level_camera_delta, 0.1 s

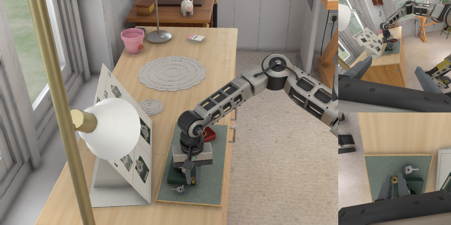R 20 955 986, 0 100 0, -100 0 -7, 15. L 83 762 509, -1 27 96, 89 44 -11, 110. Base. Camera 1015, -3 58 81, 100 5 0

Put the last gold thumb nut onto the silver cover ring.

R491482519500442500485 L500500500 B500500500
